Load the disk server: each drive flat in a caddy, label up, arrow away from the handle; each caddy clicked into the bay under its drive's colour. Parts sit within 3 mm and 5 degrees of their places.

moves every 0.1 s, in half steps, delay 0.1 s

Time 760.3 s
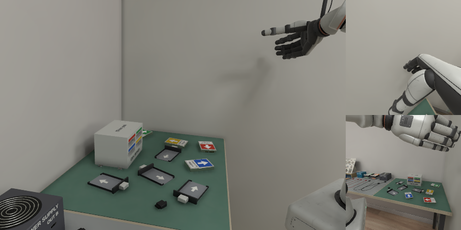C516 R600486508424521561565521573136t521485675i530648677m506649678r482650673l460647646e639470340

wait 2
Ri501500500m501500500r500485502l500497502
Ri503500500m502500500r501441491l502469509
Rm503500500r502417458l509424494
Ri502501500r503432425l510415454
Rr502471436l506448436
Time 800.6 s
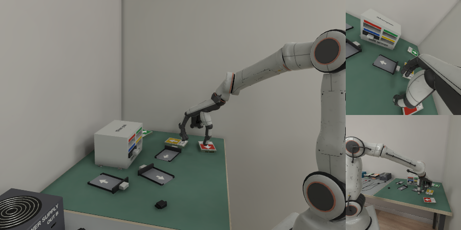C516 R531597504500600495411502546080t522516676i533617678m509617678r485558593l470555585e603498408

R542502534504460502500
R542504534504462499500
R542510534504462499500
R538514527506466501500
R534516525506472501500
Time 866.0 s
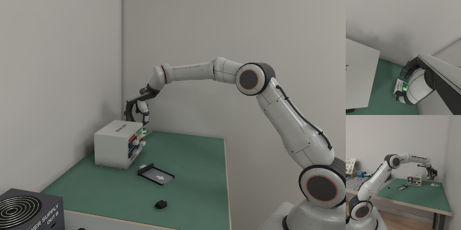C516 R457593533502600509416497555054t521529676i533605678m509604678r486557594l470556584e566520449

B508488516
hold
hold
hold
hold
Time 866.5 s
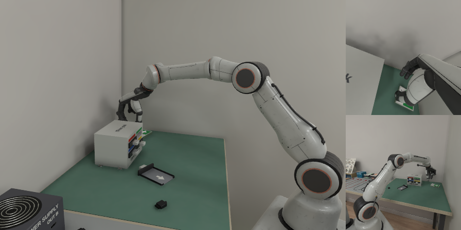C516 R453592531502600509414497551055t521529676i533605678m509604678r486557594l470556584e566520451

hold
hold
hold
R504478502t500495500i500504500m500505500
R505456504t500490500i500510500m500510500
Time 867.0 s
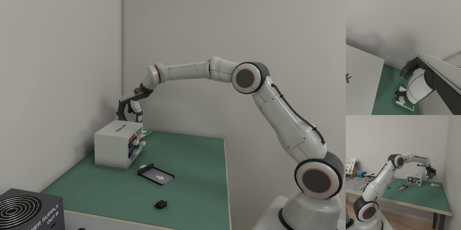C516 R453591531502600509414497551057t521528676i534606678m509605678r486557594l470556584e566520451

R510428508t500488500i500511500m500512500
R513414513498498501500
R524416528496496501500
R534436542494496502500
R544466555494496502500
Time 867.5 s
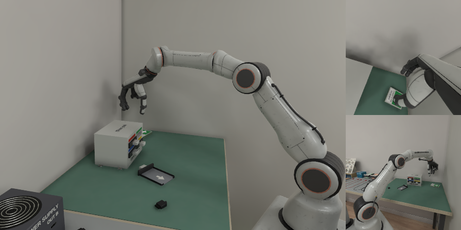C516 R458572537501600507413497549080t521516676i534616678m509617678r486557594l470556584e567521455

R548490557494494502500
R540500548494496502500
R525500529496498501500
R512498514
hold
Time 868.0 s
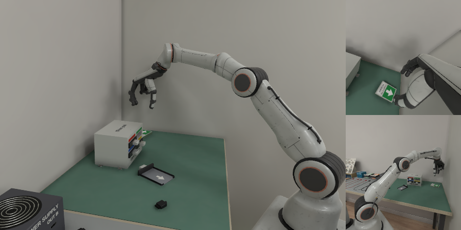C516 R465570548500600503411498547080t521516676i534616678m509617678r486557594l470556584e569526462

hold
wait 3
R501498497
hold
hold
hold
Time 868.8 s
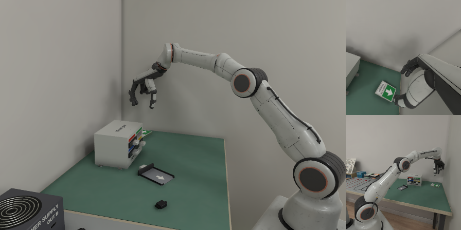C516 R465570547500600503412498547080t521516676i534616678m509617678r486557594l470556584e568526462

R502508499
R502520499
R502526499
R502526499
R502526499
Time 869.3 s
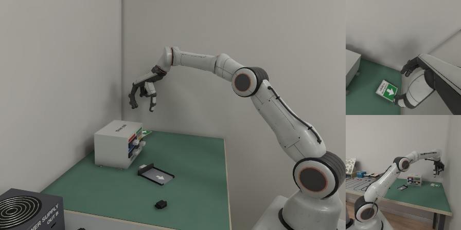C516 R465576547500600503412499547080t521516676i534616678m509617678r486557594l470556584e569525461

R502528499
R502528499
R502528499
R502526499
R502526499
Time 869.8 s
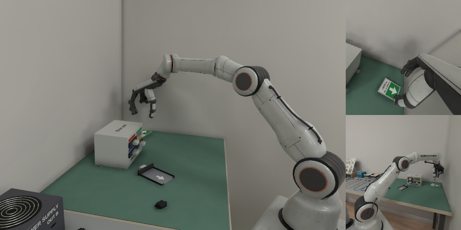C516 R465584547500600503412499547080t521516676i534616678m509617678r486557594l470556584e570524461

R502526499
R503528501
R502528499
R500528500
R500526500
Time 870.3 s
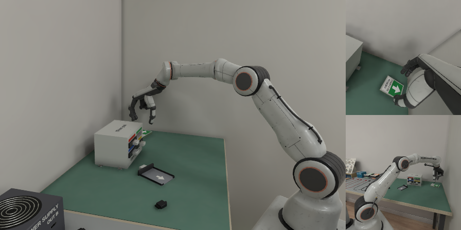C516 R465592548500600503412499547080t521516676i534616678m509617678r486557594l470556584e569524461

R502528499
R502526499
R502526499
R502528499
R502528499
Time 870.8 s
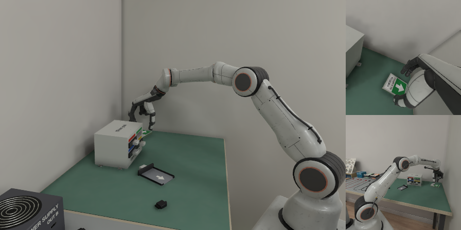C516 R465600548500600503412499547080t521516676i534616678m509617678r486557594l470556584e569525461

R502528499
R500526500
R501524502
R502520499
R502510499
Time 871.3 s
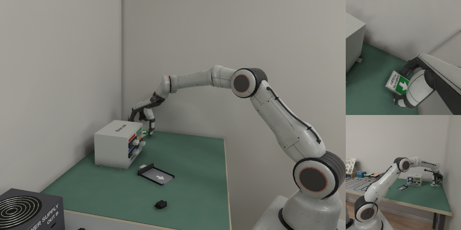C516 R465608548500600503412499547080t521516676i534616678m509617678r486557594l470556584e568526462

hold
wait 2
Rt500508500i500495500m500495500
Ri500489500m500489500
Ri500489500m500489500
Rt500499500i500499500m500495500
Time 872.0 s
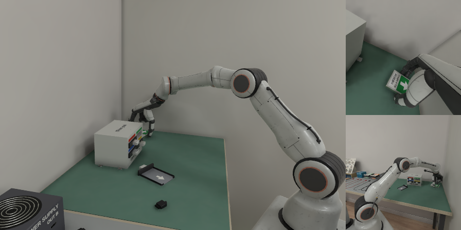C516 R465608548500600503412498547067t521522677i534610678m509610678r486557594l470556584e568526462

Rt501505500i500500499m500501500r500500499
Rt501511499i500498499m500500499r500500496l500500497
Rt501515498i499494499m500497498l501500496
R502498499t501512499m500495499r500500496
R503488498t501512499i499492499m500493499r500500496l501501496
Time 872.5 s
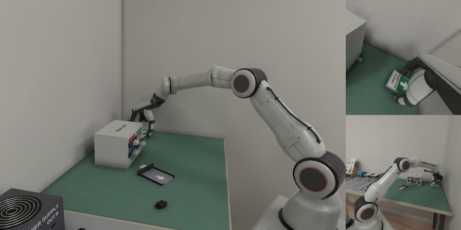C516 R465608548500600503412499547065t521523676i534610678m509610677r486557590l470556581e568526462

R504470495501502502500r500500496
R509446482501508502500m500494499r500501496l500501497
R520428462500518500500r499501496l500501497
R536432442500526500500
R551454429500532500500t500513498r499501496l500501497
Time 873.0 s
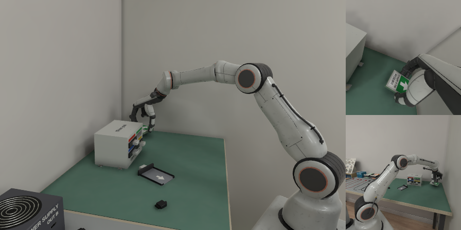C516 R468596542499600503417497555065t521523677i533609678m509609678r486558584l470558576e574515453

R559478426502534499500
R559492426502532499500r500502498l500501497
R554498430499530498500
R550500435498530497500r500502499
R547498434501530497500
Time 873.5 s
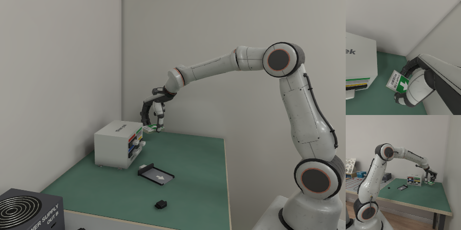C516 R482592524498600504437496577065t521523676i533609678m509610678r486559580l469559572e588502435

R545498431501530497500
R543498428498532497500
R542500426498536497500
R538500424501538497500
R532498423501538497500
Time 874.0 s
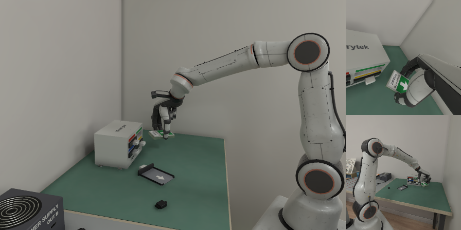C516 R494592505500600505464495593065t521523676i533609678m509610678r486560580l469559572e598497423

R525498423499538498500
R520500426498538497500
R514500428499536496500
R508500427499536496500
R501500427499538498500
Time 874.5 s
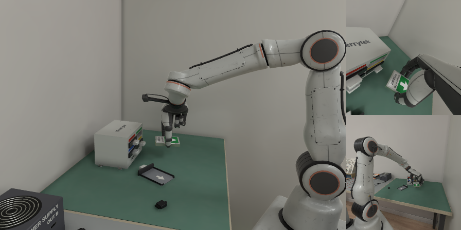C516 R500592485502600507499493600065t521523676i533609678m509610678r486560580l469559572e598497418

R495500428499538498500
R489500430498538497500
R484500431498538497500
R483500432498538497500
R487500431499538498500
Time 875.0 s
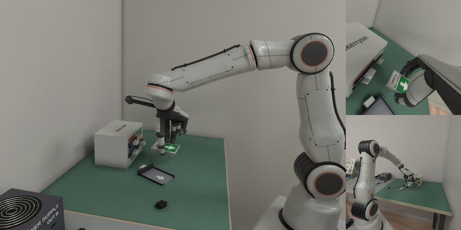C516 R497592465504600506534493594065t521523676i533609678m509610678r486560580l469559572e585500417

R495500436497534499500
R501500441497530499500
R506500455499524498500
R507500471498516497500
R504498485497508499500
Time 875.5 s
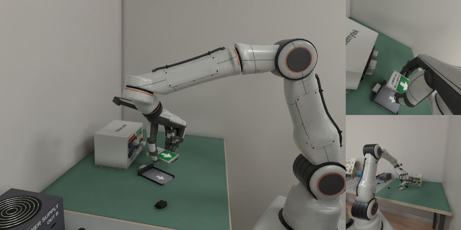C516 R496592450506600506559492580065t521523676i533609678m509610678r486560580l469559572e577504414

R503500493
hold
R503498498499500498500
hold
hold
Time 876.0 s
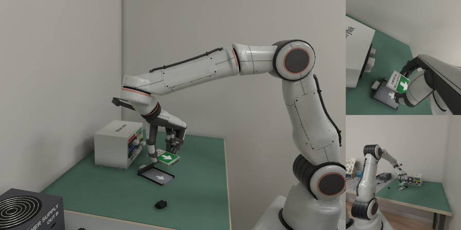C516 R497592449507600504561492579065t521523676i533609678m509610678r486560580l469559572e577504414

hold
hold
hold
R502498503
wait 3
R496512493
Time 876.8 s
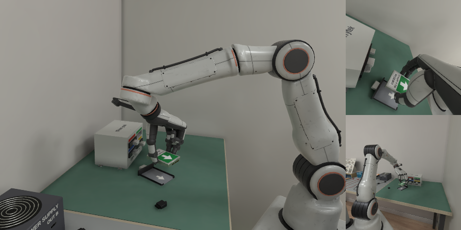C516 R497592449507600504561493579065t521523676i533609678m509610678r486560580l469559572e577504415

R488528486502500499500
R486536483503502498500
R484536484504502499500
R490532490503500501500
R497526495t502513499r499501499
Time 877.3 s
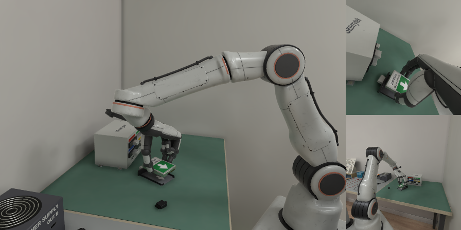C516 R493602445508599507561489578065t521523676i533609678m509610678r486560580l469559572e570508413

R497516502
R496508505500500500500
R496504505
R498504501
R498504497
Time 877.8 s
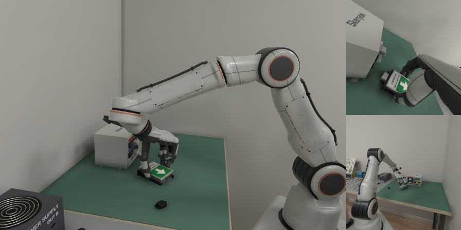C516 R492605446508599507561489579065t522523677i533609678m509610678r485561579l469559572e567509413

R498502494498500501500
R501502497495500503500
R504504502491500508500
R505504504491500508500
R505502504492500506500
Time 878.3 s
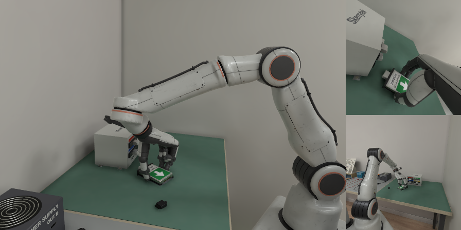C516 R491607445504600502561496579065t522523677i533609678m509610678r485561579l469559572e569508414

R504502502
hold
hold
R503500501500508500500
R504500499500516500500t500513498
R506500501500524500500
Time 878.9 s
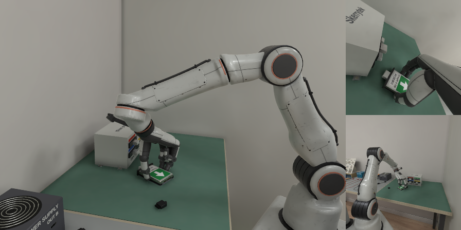C516 R491607446503600500564498577065t521523677i534609678m509610678r485561579l469559572e569508415

R506500501500534500500
R504500499500538500500i500494500
R504500499500540500500
R507500500500540500500
R507500500500540500500
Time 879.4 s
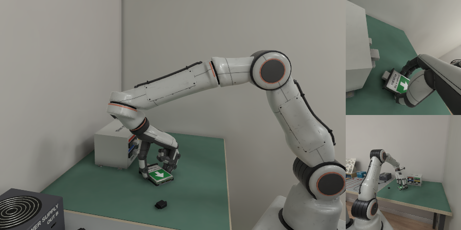C516 R492607445503600499585498552065t520523676i534608678m509610678r485561579l469559572e563512418

R506500498498540501500t503513498
R506500498498540501500
R507500500500538500500
R507500500500540500500
R504500499498540501500
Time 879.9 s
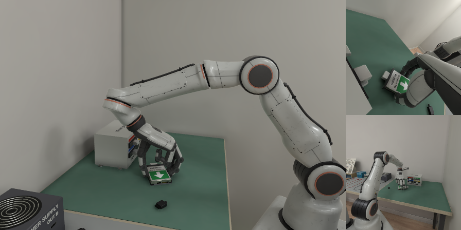C516 R493607445502600499598498519065t520523676i534609678m509610678r485561579l469559572e559516422

R504500499498540501500t503513499
R506500498498540501500
R507500500498540501500
R507500500498538501500
R506500498498538501500
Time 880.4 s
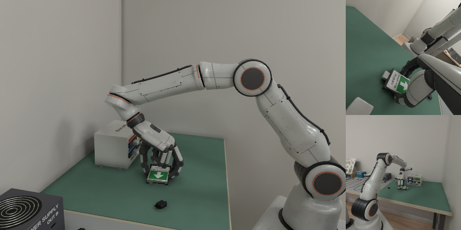C516 R494607445502600498598498482065t520523676i534609678m509610678r485561579l469559572e557517427

R506500498498536501500
R506500501498534501500
R506500501498524501500t504513499
R504500499499516503500
hold
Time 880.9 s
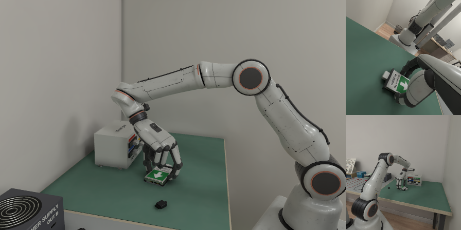C516 R495607445501600497590498456065t520523676i534609678m509610678r485561579l469559572e559517430

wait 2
Rt502507499i499497499m499497499
R503498501t500499500i500499500m500499500
Ri500501500m500501500
R503494501t500499500i500502500m500502500
R501482502t500498500i500503500m500503500
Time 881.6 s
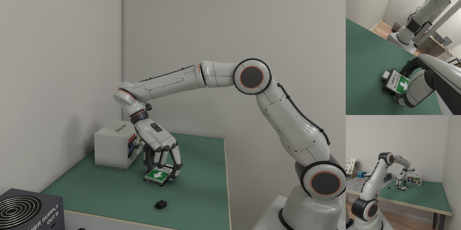C516 R495607445500600497589498454069t521521677i534610678m509611678r485561579l469559572e559517430

R503470501500498500500t500498500i500503500m500503500
R503468501500490500500t500492500i500509500m500508500r500500504l501498505
R504472502500478500500t501491500i500510500m500509500r500499506l500498505
R503480505502470499500r501495507l501498508
R504488507502464499500t500497500i499503500r500498507l501498506
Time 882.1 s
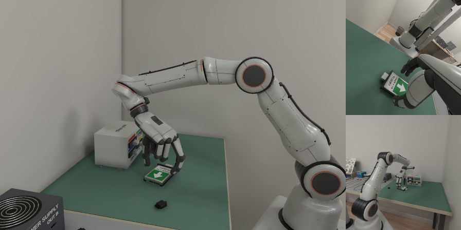C516 R495600445500600497594499467088t521512677i534621678m509621678r486559586l469557578e560516428

R503494505500462500500r500501505l500500504
R505496504500462500500r500501505l500500502
R506496505502462499500l501500502
R506498505502462499500t500501500
R504498507502464499500r500499501l501500502
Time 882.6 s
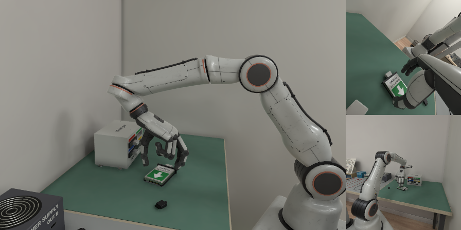C516 R496599447502600497600499503090t521511677i533622678m509622678r486558593l470556583e561514424

R505498504502464499500r500499501l500499501
R505498504500462500500
R506498505500462500500
R504498507501464502500
R503498505501464502500
